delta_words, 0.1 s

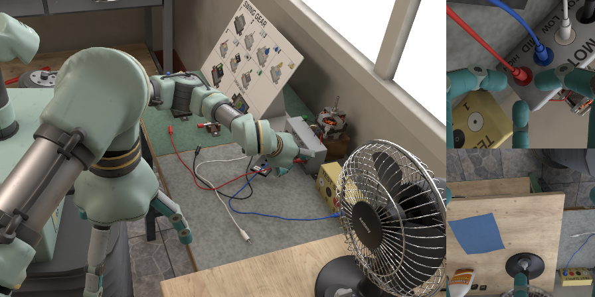R -96 484 368, -1 100 0, 24 0 97, 142, tips 0 -82 147, 71 41 147, -71 41 147. L 252 819 944, 55 66 50, -38 -34 86, 31, tips 0 24 133, 20 -12 132, -20 -12 132. Camera 881, 4 65 76, 100 -7 0

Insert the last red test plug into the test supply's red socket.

R right 0 L left 41 up 29 away 3 tipnear 5 ccw 4 open 2t500501500i501499500m499499500
